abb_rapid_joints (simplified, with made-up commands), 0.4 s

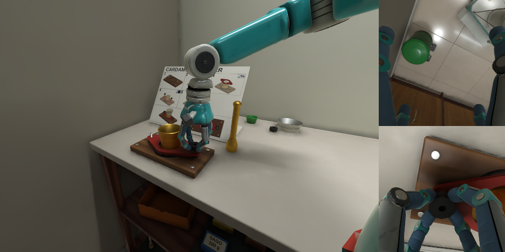R joints 78 72 -92 117 84 -64 73, 406 -296 59, 4 2 -100, 98 -20 3, 26, tips 0 -19 122, 19 0 122, 0 20 123, -19 0 122. L joints 75 81 -40 120 -67 110 -28, 352 320 319, 0 0 -100, 0 -100 0, 126, tips 0 73 123, 73 0 123, 0 -73 123, -73 0 123. Torso joints 453. Base. Head -40 23. Camera 148 -59 263, 71 -59 -39, -64 -77 0
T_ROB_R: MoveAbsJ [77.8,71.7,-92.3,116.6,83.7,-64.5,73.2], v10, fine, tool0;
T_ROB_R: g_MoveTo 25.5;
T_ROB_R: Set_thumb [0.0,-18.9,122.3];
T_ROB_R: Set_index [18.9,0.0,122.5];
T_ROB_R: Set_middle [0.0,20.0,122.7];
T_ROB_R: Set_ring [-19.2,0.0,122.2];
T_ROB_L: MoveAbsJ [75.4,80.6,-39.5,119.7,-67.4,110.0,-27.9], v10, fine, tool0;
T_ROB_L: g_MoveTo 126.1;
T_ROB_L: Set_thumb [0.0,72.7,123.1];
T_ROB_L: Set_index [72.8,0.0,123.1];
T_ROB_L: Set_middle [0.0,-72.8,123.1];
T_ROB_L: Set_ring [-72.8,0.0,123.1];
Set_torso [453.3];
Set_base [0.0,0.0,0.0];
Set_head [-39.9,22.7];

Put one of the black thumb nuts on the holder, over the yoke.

T_ROB_R: MoveAbsJ [75.7,71.5,-90.2,116.3,82.8,-65.3,127.7], v30, fine, tool0;
T_ROB_R: g_MoveTo 10.9;
T_ROB_R: Set_thumb [0.0,-3.2,114.4];
T_ROB_R: Set_index [-3.6,0.0,110.0];
T_ROB_R: Set_middle [1.0,-3.1,110.6];
T_ROB_R: Set_ring [3.6,-1.0,109.4];
T_ROB_L: MoveAbsJ [76.1,81.1,-40.9,119.8,-67.5,109.1,-28.3], v20, fine, tool0;
Set_torso [455.1];
